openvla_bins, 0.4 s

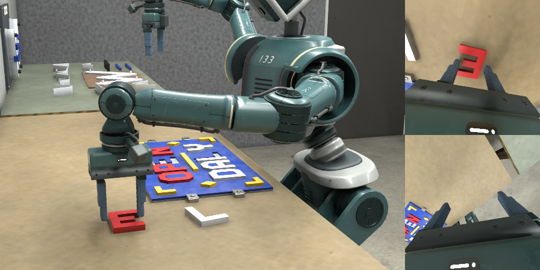R -158 -282 1888, 0 97 25, 25 -24 94, 110. L -149 141 1052, 0 97 25, -96 7 -28, 57. Base. Camera 422, 0 -97 -25

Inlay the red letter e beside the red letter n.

128 128 128 128 128 128 255 128 132 129 128 128 128 132 128 128 128
